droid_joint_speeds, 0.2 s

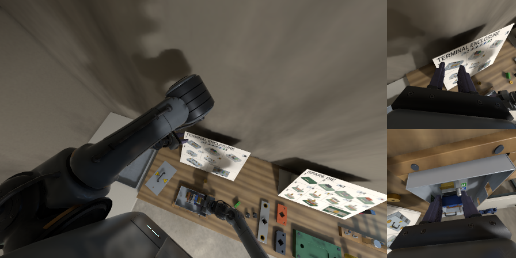R joints 13 28 -76 73 -33 -6 -5, 178 -24 32, -17 61 -77, -96 -26 0, 45. L joints 97 -19 147 129 73 -58 -49, 396 231 337, 61 -25 -75, -36 -93 1, 32. Torso joints 757. Base. Camera 210 35 1018, 35 24 -90, 57 -82 0

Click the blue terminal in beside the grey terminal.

[0.00, -0.06, -0.01, -0.14, 0.02, 0.07, -0.05, 0.63, 0.00, 0.00, 0.00, 0.00, 0.01, 0.00, -0.01, 0.66, 0.000, 0.000, 0.000, 0.00]
